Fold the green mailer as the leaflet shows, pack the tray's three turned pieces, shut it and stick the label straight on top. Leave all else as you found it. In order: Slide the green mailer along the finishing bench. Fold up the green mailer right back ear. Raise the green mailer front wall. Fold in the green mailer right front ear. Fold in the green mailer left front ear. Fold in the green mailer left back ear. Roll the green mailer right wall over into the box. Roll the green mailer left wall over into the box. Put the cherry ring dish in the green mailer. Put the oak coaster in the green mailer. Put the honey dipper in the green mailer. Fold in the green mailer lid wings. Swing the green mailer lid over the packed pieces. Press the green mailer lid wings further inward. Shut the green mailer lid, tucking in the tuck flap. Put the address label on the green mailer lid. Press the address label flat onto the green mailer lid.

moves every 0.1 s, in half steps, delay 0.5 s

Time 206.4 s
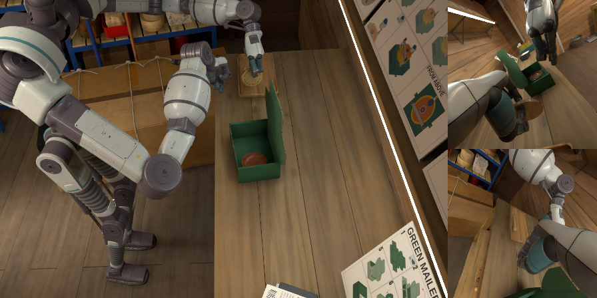C546 R480775583514599493547500588000t521550652i526564655m508554590e438755456 L511785610509596474474527593001t523461633i528435636m509444579e405745701

R512498383502520506500t500501499m500500498 L510508385485498493500
R514498383502520504500m500500501 L510510387485498493500e534552439
R515498381502520504500 L510506385487496493500
R515498381502520504500 L510508387488496495500
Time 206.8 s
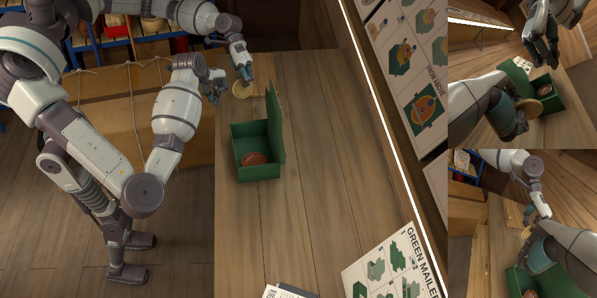C546 R478772556506600494563500577000t521548653i526565655m509554584e428752437 L505782585517591461463542583001t523461633i528435636m509444579e400751699

R516498383504522504500t501502500 L512508385488498495500
R518498382504522504500t501507498i501493497m500500501 L512510387487498493500
R526502386504522506500t502512496i502488495m500500498e433458439 L510510389487496493500
R538504387506522506500t501507498i501493498m500500496 L509518399487496493500t503493498i502509494
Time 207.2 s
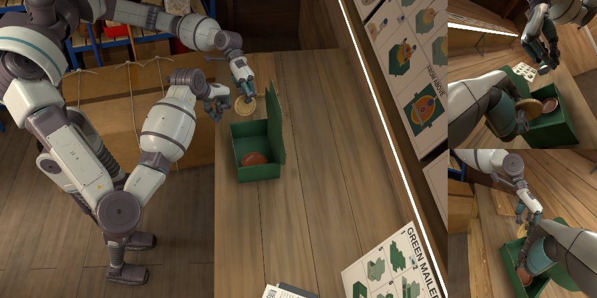C546 R481771536503600496572501569000t521548652i526565655m509554584e415747419 L507783565521586454463550578001t523461633i528435636m509444579e407762687

R550508392510524505500t501501499i500500499m500500499 L507540429490498495500
R561514397513524507500t500491500i498511501m500499506 L505566462494498496500
R569516405515526507500t500485501i498521502m500500508 L505580486496498496500
R574514412514526505500i497516501m500501508 L504576496496498496500
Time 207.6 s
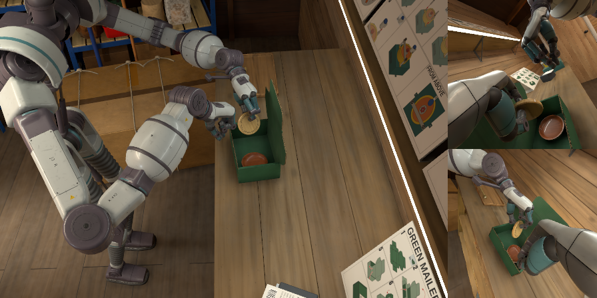C546 R486771510499600499583501556000t521549652i527563654m509555584e400740405 L510785539526581447464559572001t523461633i528435636m509444579e413772672

R566516421512522505500m500501505 L502566500
R553512434508518503500m500500503 L500552498498500500500
R531508462504510502500 L502540498
R511504485t501500500 L500540500
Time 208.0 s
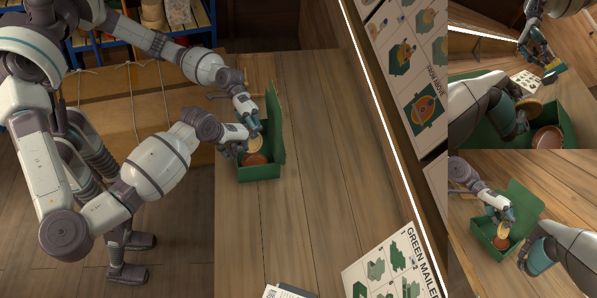C546 R498773490495599509591501541007t521538652i525579656m509554589e392735399 L512797531528578444465563569001t524461633i528435636m509444579e413779662

L498526502
Rt500501500
L500500500
hold
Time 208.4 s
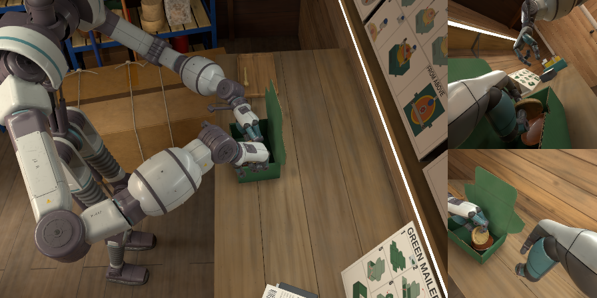C546 R507775479493599515595502532014t521534653i523582655m509554593e392735399 L512806530528577442466564569001t524461633i528435636m509444579e410782660

hold
hold
hold
L498496500
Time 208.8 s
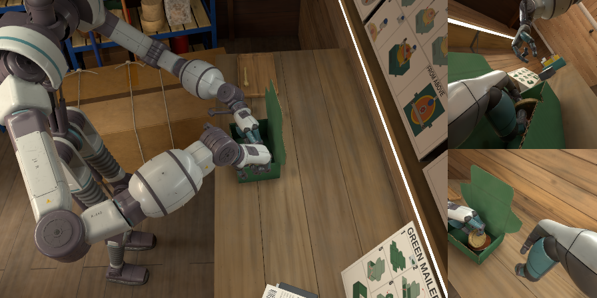C546 R507775480494599515595501532013t521535653i523582655m509554593e392735399 L512809531528577442466564569001t524461633i528435636m509444579e409783659

hold
hold
hold
L500502496502500500500t502495499i502507495
L502502494504500502500t501498500i501503499
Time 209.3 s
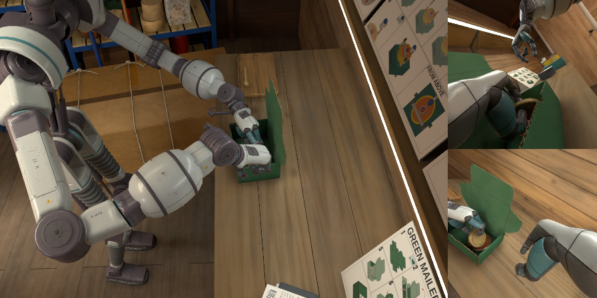C546 R507775479494599515595501532013t521535653i523582655m509554593e392735399 L512809531528577442466564569001t524461633i528435636m509444579e409783659

L502502494508500503500t500501500i499500500
L500504498512500505500i499500500
L498510502517500509500i500499500
L498512502521500511500
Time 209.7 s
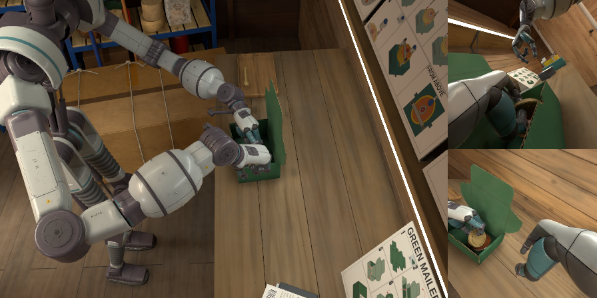C546 R507775479494599515595501532013t521535653i523582655m509554593e392735399 L512809530528577443466564569001t524461633i528435635m509444579e409783659

L498514504523500510500t500502500i500498500
L498516504523500512500i499498499
L496516504525500512500t500506500i499494499m500501502
L496512506525500512500t500503500i499493499m500501505
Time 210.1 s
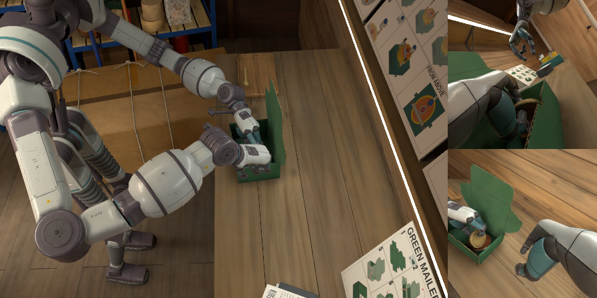C546 R507775479494599515595501532013t521535653i523582655m509554593e392735399 L511811530525583450463555574003t524463633i528434636m509444579e412781659

L495510508523500512500t500504500i498489500m500500507
L495504512521500511500t500504500i499490500m500500507
L493502515519500509500t500507500i499490500m500500507
L493498515515500507500t500507501i499492500m500501506
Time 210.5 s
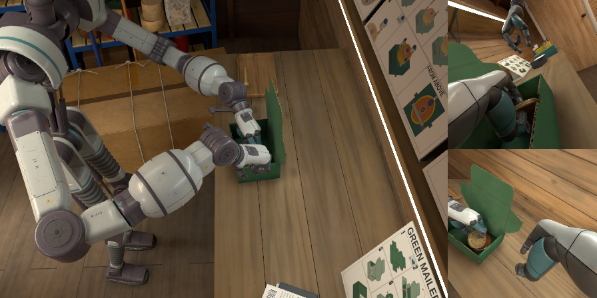C546 R507775479494599515595501532013t521535653i523582655m509554593e392735399 L511814532519591463459542581008t524466633i527431635m509445579e417779658

L495500510t500504501m500500504
hold
Lm500500501
Lt500499499m500500501
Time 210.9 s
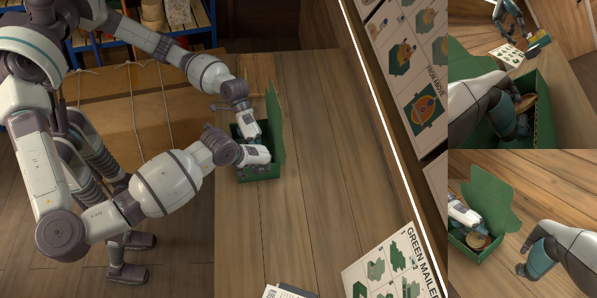C546 R507775479494599515595501532013t521535653i523582655m509554593e392735399 L509815535511597478456525586023t524474633i526416635m509446589e421776657

Lt500498499
L500484500
L498458502t500498500
L498432502502500500500t500497500
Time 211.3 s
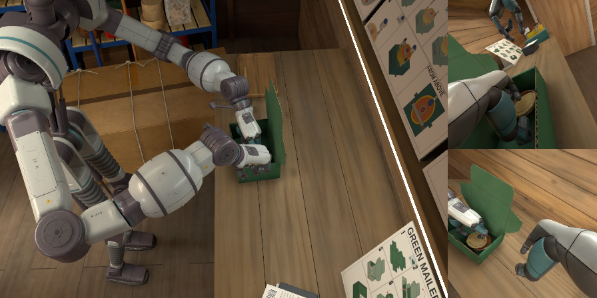C546 R507775479494599515595501532013t521535653i523582655m509554593e392735399 L509815536510597480456523587026t524476633i525413635m509446592e422775657

L496420502t500497500
L495418510502498502500
L492422525504494504500
L485430545506486506500t500499500
L477442566511480507500
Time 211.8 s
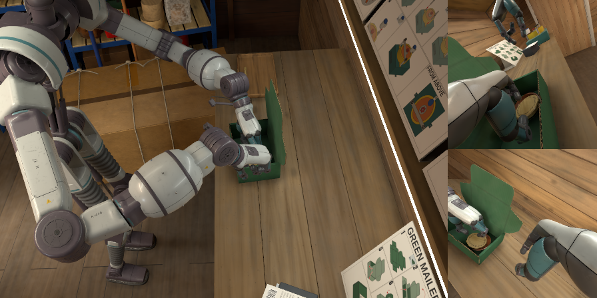C546 R507775479494599515595501532013t521535653i523582655m509554593e392735399 L508806536510597480456522587023t524473633i525413635m509446593e423773658

L475454574513478507500
L479462566513478507500
L485478545509484507500
L494490523
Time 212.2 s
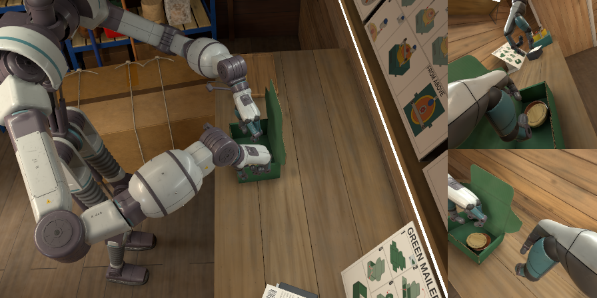C546 R507775479494599515595501532013t521535653i523582655m509554593e392735399 L507793541510598483452519585022t524471633i525413635m509446593e426768663

hold
L502500498502500500500
hold
L500500500
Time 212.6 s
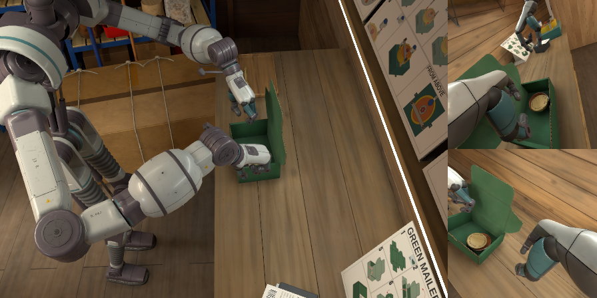C546 R507775480494599515595501532013t521535653i523582655m509554593e392735399 L502785554507599491439511578021t524471633i525413635m509446593e423764671

hold
Lt501503504i500495506m500500505
Lt500514515i501482516m499498524
Lt500526520i505468518m498473550
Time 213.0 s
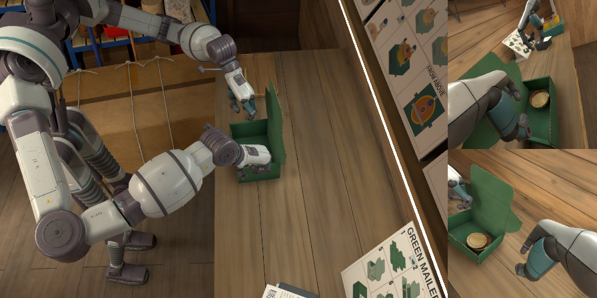C546 R507775479494599515595501532013t521535653i523582655m509554593e392735399 L502785555507600493438510578021t524471633i525413635m509446593e424764671

Lt499533514i507467510m500433553
Lt499528503i507482502m502437532
Lt498516498i504494499m502455508
Lt498507498i502497499m501481500
hold
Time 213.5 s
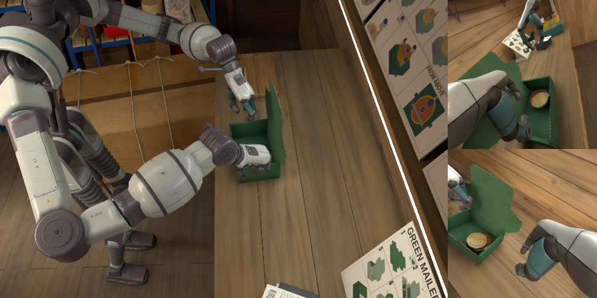C546 R507775479494599515595501532013t521535653i523582655m509554593e392735399 L502785555507600493438510578037t524480644i525399649m508446610e423764671

hold
Lm500499500
hold
hold
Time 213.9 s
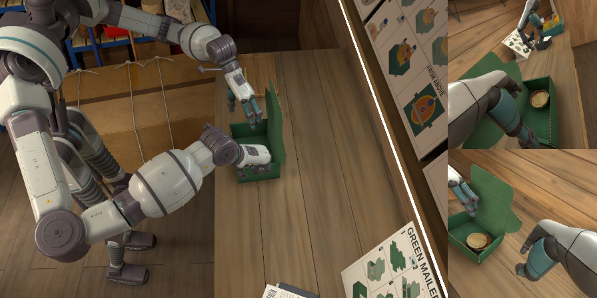C546 R507775479494599515595501532013t521535653i523582655m509554593e392735399 L502785555507600493438510578119t522513652i533372654m509373654e424764671

hold
L497500518500496500500t500492502i500506501m500503500
L497502538500490502500t500489502i500510501m500506500
L496502554500486502500t500487501i500511501m500509500e475486542
L494502559502484502500t500489500i500510500m500510500
L497502564502482502500t500491500i500510500m500511500
L495502567502482502500t500491500i500511500m500511500
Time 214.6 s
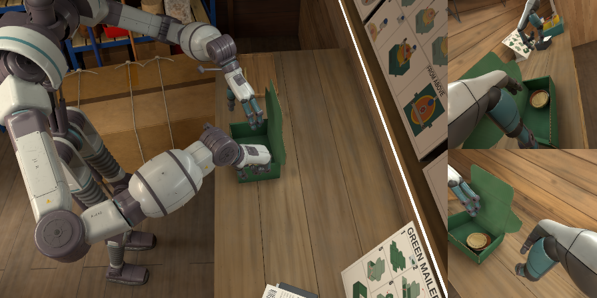C546 R507775479494599515595501532013t521535653i523582655m509554593e392735399 L502785556507600493438510578119t522512652i533372654m509371655e423763672

L495504569502482502500t500490500i500511500m500511500
L495504569502480502500t500490500i500510500m500510500
L495502569502480502500t500491500i500510500m500510500
L495504569502480504500t500491500i500510500m500511500
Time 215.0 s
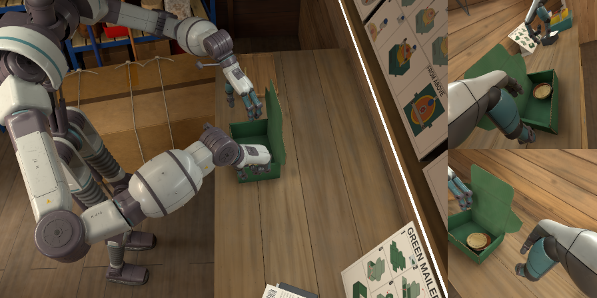C546 R507775480494599515595501532013t521535653i523582655m509554593e392736399 L501785569506600494428509569088t522495654i533389655m509385655e417761680

L499506568502482504500t500492500i500511500m500511500
L501508568502482502500t500491500i500511500m500511500
L503508568500482502500t500491500i500511500m500511500
L503508568500482502500t500490500i500506500m500511500
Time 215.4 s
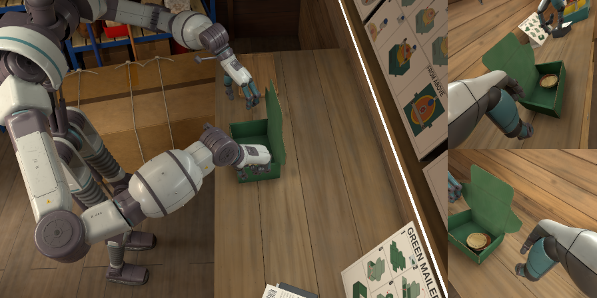C546 R507775479494599515595501532013t521535653i523582655m509554593e392736399 L500785583506600496419507559062t522483654i533403655m509399655e409758689

L507510570502480502500t500490500i500506500m500505500
L509512568502480502500t500496500m500505500
L511514567502480502500t500495500m500504500
L511514565502482502500t500496499i500503499m500503499
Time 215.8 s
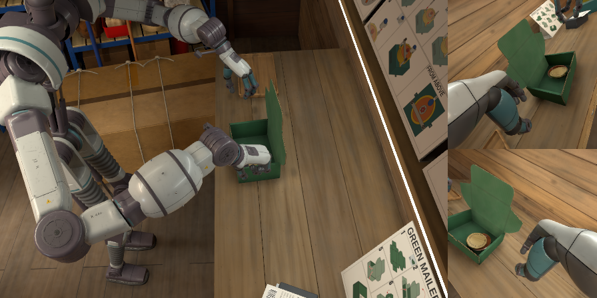C546 R507775479494599515595501532013t521535653i523582655m509554593e392736399 L500787597504600497413505548037t522472654i533417655m509413655e402754696

L511514567500482502500t499498500i500501500m500501500
L513514567500482502500t499499500m500501500
L511514569502480502500
L513514567502480502500
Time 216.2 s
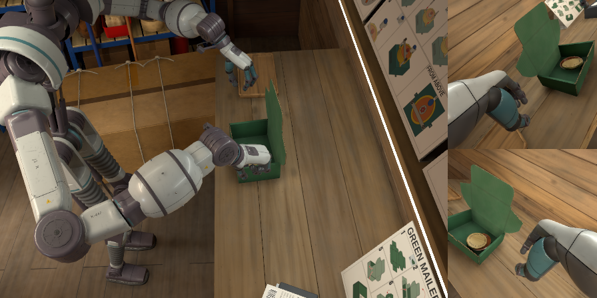C546 R507775479494599515595501532013t521535653i523582655m509554593e392736399 L501789609503600498407504537025t522466654i533421655m509419655e396750702

L511516565502480502500
L513516565500480502500
L511516565500480502500
L511520567502480502500
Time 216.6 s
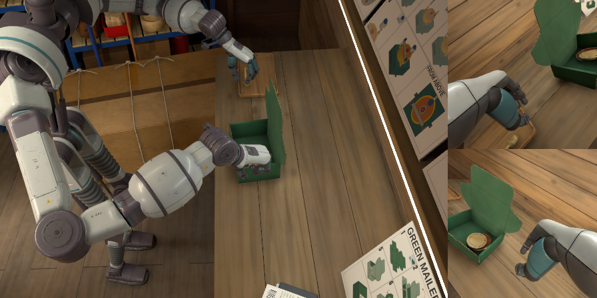C546 R507775479494599515595501532013t521535653i523582655m509554593e392736399 L503792623502600499403502525021t521463654i533422655m509421655e391746706

L509524564502484502500e485482513
L506530560502488502500
L506532556500490500500
L504534550500490500500
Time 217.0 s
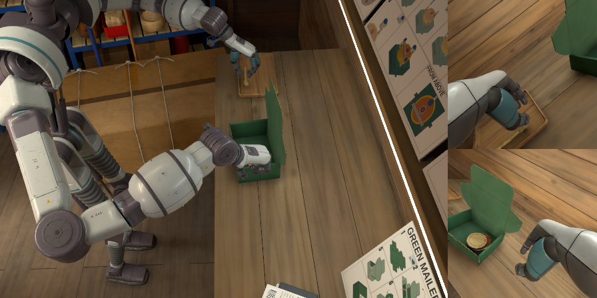C546 R507775479494599515595501532013t521535653i523582655m509554593e392736399 L506795638500600499400500509021t521463654i533422655m509421654e387744709

L503530544500492500500
L503528538502492500500
L502518524
hold
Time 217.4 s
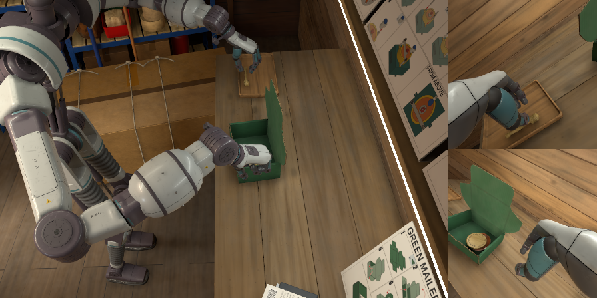C546 R507775479494599515595501532013t521535653i523582655m509554593e392735399 L507800648499600500400499502021t521463654i533422655m509421654e384741711

hold
hold
hold
L498518500
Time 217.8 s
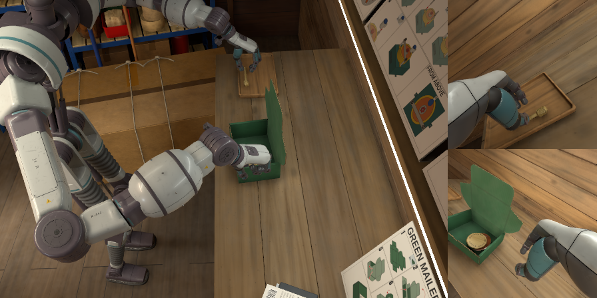C546 R507775480494599515595501532013t521535653i523582655m509554593e392735399 L507806656499600500400499496021t521463654i533422655m509421654e381740712

L496534500498502498500
L496542500
L498534500
L500532498
L500530500
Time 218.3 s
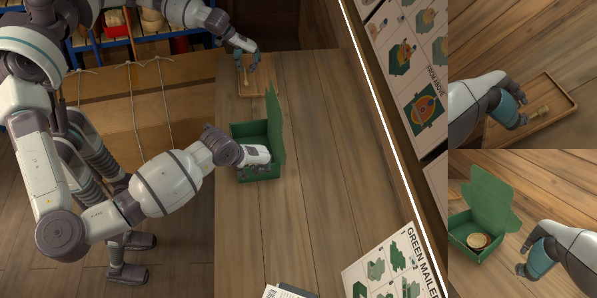C546 R507775479494599515595501532013t521535653i523582655m509554593e392735399 L507807656500600500400500496021t521463654i533422655m509421654e381741712

L500518500
hold
Lt500501500
hold
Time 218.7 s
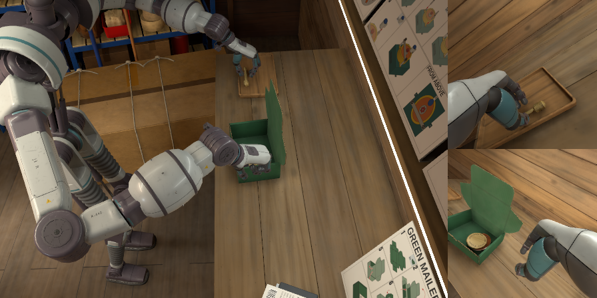C546 R507775479494599515595501532013t521535653i523582655m509554593e392735399 L507815656500600499400500497021t521463654i533422655m509421654e380744711

L500502500
L500504500t501502500
L500506500
L500510500t501503500
L500512500
L500500500
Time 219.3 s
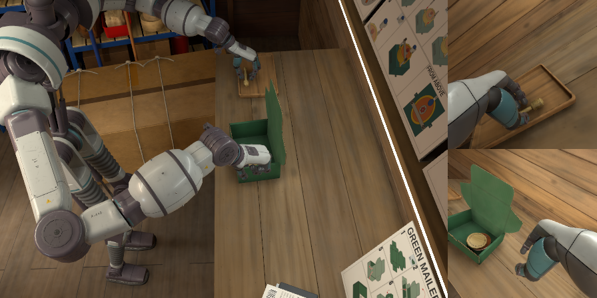C546 R507775479494599515595501532013t521535653i523582655m509554593e392735399 L507817656500600499400500497019t521461653i533422655m509421654e380745710

Lt500504501
Li501499500
hold
hold
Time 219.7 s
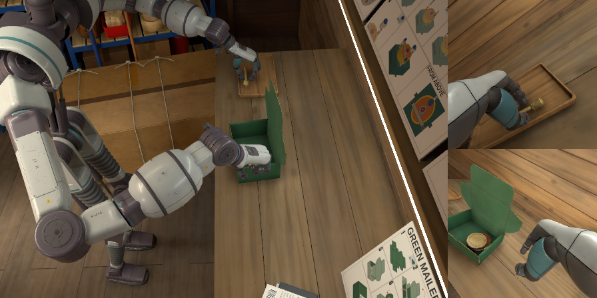C546 R507775479494599515595501532013t521535653i523582655m509554593e392735399 L507817656500600499400500497019t522461653i533422655m509421654e380746710

hold
Lt499503501i500501500
Lt499498500i499505500m500504500
Lt500496500i499506500m500505500
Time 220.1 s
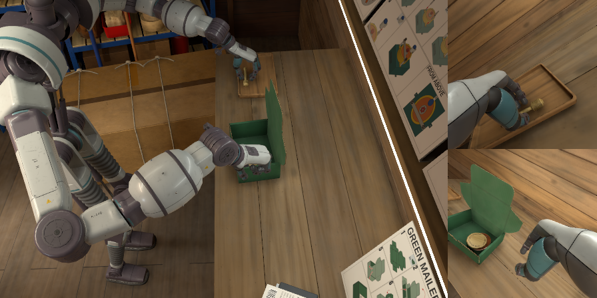C546 R507775479494599515595501532013t521535653i523582655m509554593e392735399 L507817656500600499400500497021t522463653i534421655m509421654e380746710

Lt500495500i500506500m500505500
Lt500495500i500506500m500505500
Lt500495500i500506500m500505500
L500502500t500495500i500507500m500505500
Lt499499500i500502500m500502500
Lt500495498i499503498m500501499
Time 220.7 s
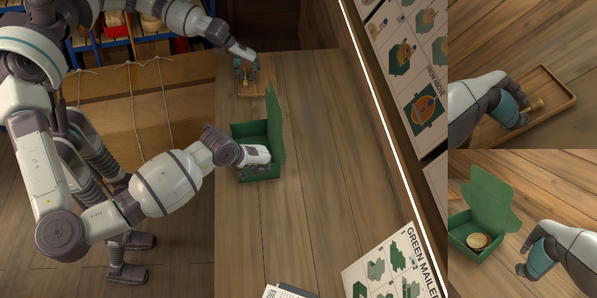C546 R507775479494599515595501532013t521535653i523582655m509554593e392735399 L507817656500600499400500497015t522461653i533426655m509425655e380745710

Lt500491497i499504498m500502498
Lt501488497i499505498m500504498
Lt501489497
Li499506498
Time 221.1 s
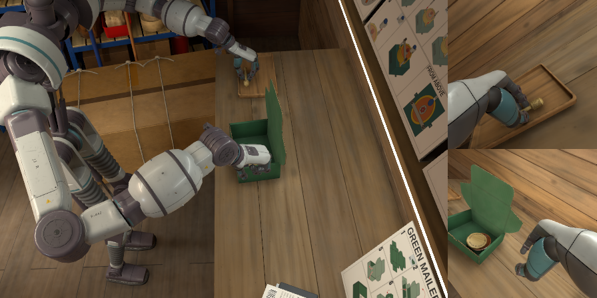C546 R507775479494599515595501532013t521535653i523582655m509554593e392735399 L507817656500600499400500497007t522459654i534432656m509430655e380745710

hold
hold
L500496500
L500488500
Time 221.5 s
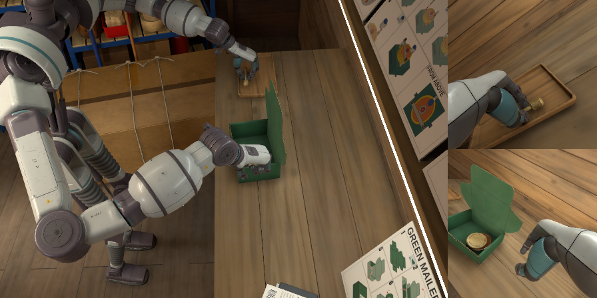C546 R507775479494599515595501532013t521535653i523582655m509554593e392735399 L506817656500600499400500497006t522457653i534432655m509430655e380745710

L500460500
L500436494
L498428468
L493440436500498502500
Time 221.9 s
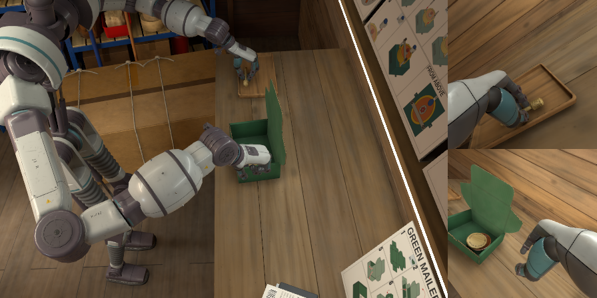C546 R507775479494599515595501532013t521535653i523582655m509554593e392735399 L506817656500600499400500497006t522457653i534432655m509430655e380745710

L491458408
L494468394502498500500
L492476388
L492476388500498500500
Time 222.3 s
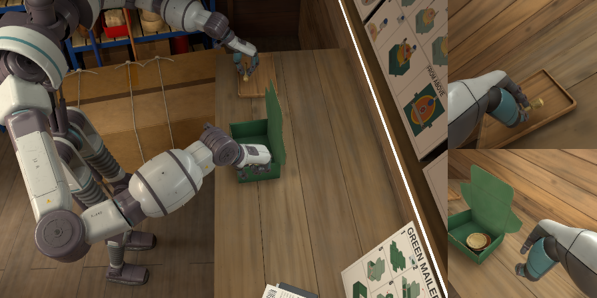C546 R507775480494599515595501532013t521535653i523582655m509554593e392735399 L506807654501600499400501497006t522457653i534432655m509430655e381741712

L490474390500498502500
L490476388e558548440
L492476388e559546436
L492476386500498500500e561546429
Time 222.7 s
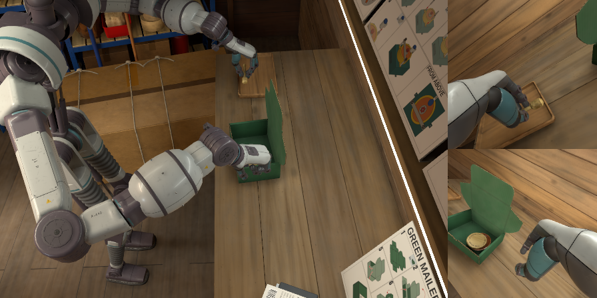C546 R507775479494599515595501532013t521535653i523582655m509554593e392735399 L505799631501600500400501496006t522457653i534432655m509430655e387751705

L492480386e560546421
L494480386500498500500e562542415
L500484388e564538411
L502490388e561536407
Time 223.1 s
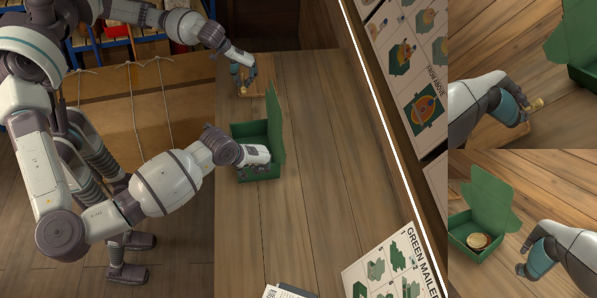C546 R507775479494599514595501532013t521535653i523582655m509554593e392735399 L503794609500600500400500495006t522457653i534432655m509430655e398761693

L506498387e559532403
L510498385e557526402
L512500385502500500500t502490497m500505498e553520400
L512502387e549518398
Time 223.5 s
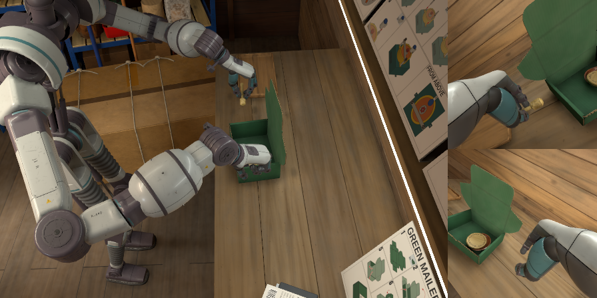C546 R507775479494599514595501532013t521535653i523582655m509554593e392735399 L502790589500600500400500493006t522457653i534432655m509430655e411769677

L512502387e545514400
L512504387e541512403
L512506391e535508405
L511514399e526506414
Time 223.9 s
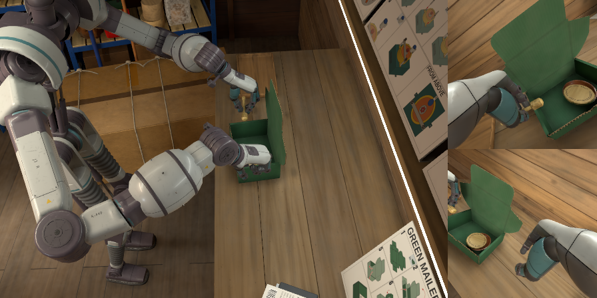C546 R507775480494599514595502532013t521535653i523582655m509554593e392735399 L504790566500600500400500493006t522457653i534432655m509430655e422775657

L507544433e504512448
L506566468e485518481
L504570496e476520504
L502556502e478516508
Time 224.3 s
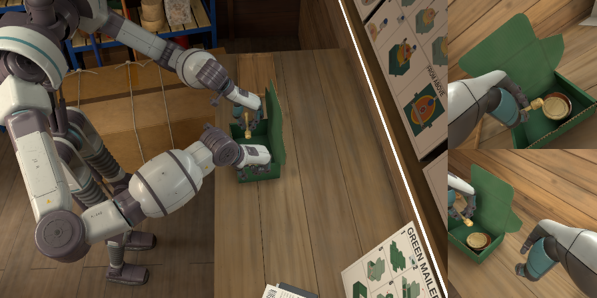C546 R507775479494599514595501532013t521535653i523582655m509554593e392735399 L507791541500600501400500493006t522457653i534432655m510430655e431777637

L500546504498498500500e483512509
L500536502
L500520500
hold
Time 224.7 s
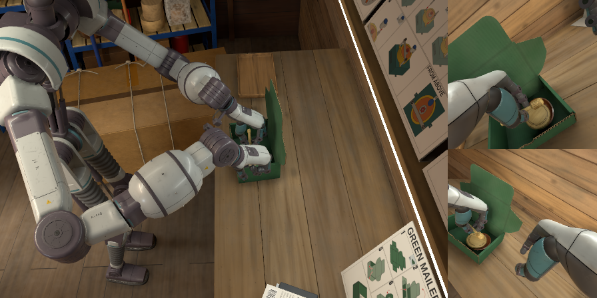C546 R507775479494599515595501532013t521535653i523582655m509554593e392735399 L508802534500600501400500493006t522457653i534432655m510430655e430780630

hold
hold
L500504502
L500508502
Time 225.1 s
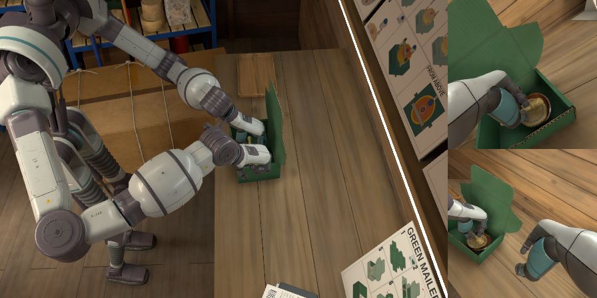C546 R507775479494599515595501532013t521535653i523582655m509554593e392735399 L508808534500600501400500492006t522457653i534432655m510430655e428782631

L500512500
L500512500
L500512500
L500512500
L500500500
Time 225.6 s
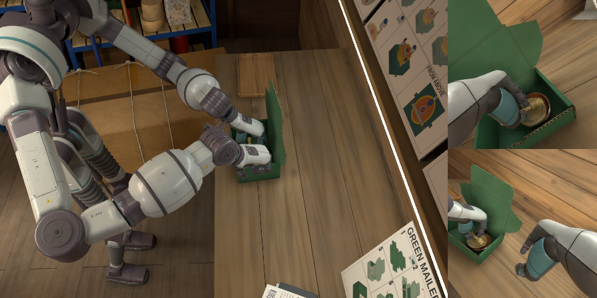C546 R507775479494599515595501532013t521535653i523582655m509554593e392735399 L508809535500600500400500492006t522457653i534432655m510430655e427782631

hold
Lt503489497
hold
hold
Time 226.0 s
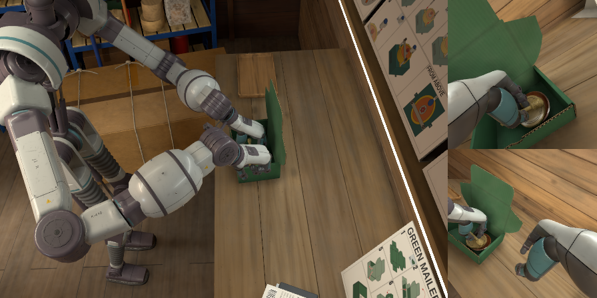C546 R507775479494599515595501532013t521535653i523582655m509554593e392735399 L509811535500600500400500492006t522457653i534432655m510430655e427782631

hold
R511472517496502504500i499499500 Lt502490498m499504498
R525444534494504506500t500503500i500495500 L500500498t501496499i499502499m500502499
R536418554493506509500t500504500i500494500 L500500500t500501500i500499500m501500500
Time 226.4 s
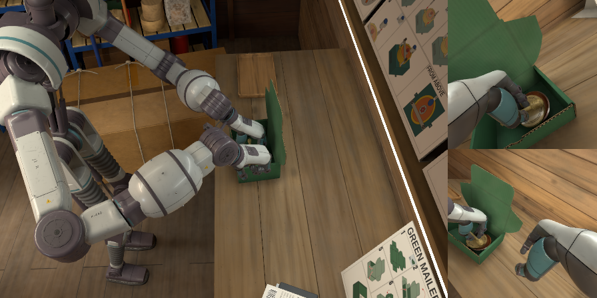C546 R507775479494599515595501532013t521535653i523582655m509554593e392735399 L508811535500600500400500492006t522457653i534432655m510430655e427783631

R538414559491506513500i501494500 Lm500499500
R541406563489506513500t500503500i501494500 Lm500499500
R541404563489508513500t500503500i501494500 L500500500t500501500i500499500m500498500
R543412567489508513500t500503501i501494500 Lt500502500i500498500m500498500
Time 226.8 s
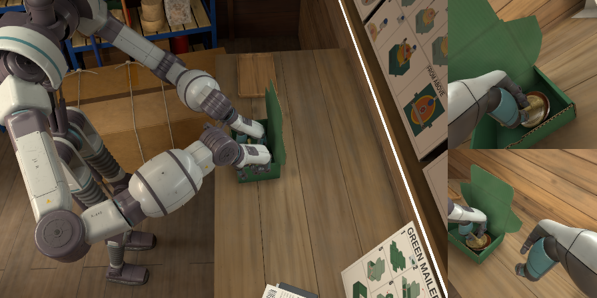C546 R508772481492599514595503531013t521535653i523582655m509554593e397735401 L508811535500600501400500492006t522458654i534432655m509430654e427783631

R546422577489508515500t500503501i501494500 L500494500t500506500i500493500m500494500
R551442589487506517500t500504500i500494500e613454594 L498466500t499508500i500489500m500491500
R553460600487504519500t500506499e608454604 L494432502500502498500t499505500m499493500
R554482606489504519500t500506499i500497499e598460613 L489412519500508498500t499501500
